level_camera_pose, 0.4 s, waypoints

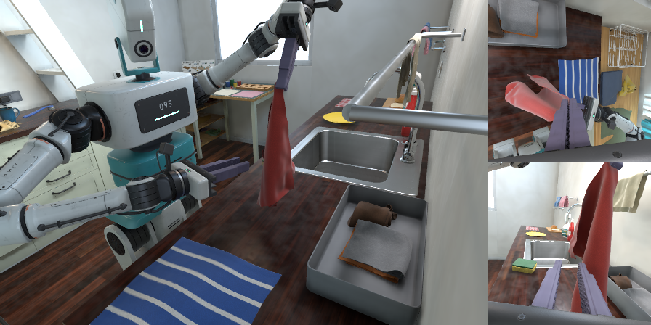R -31 332 669, 77 10 63, 64 0 -77, 28. L 82 135 685, -28 84 -47, -33 -54 -77, 2. Base. Camera 1444, -3 44 90, 100 6 0
R492583417577510563564500423028 L521534421472584453467446423002 B500500500

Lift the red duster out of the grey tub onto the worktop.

R502584426577509563563500423028 L520534421472584453467446423000
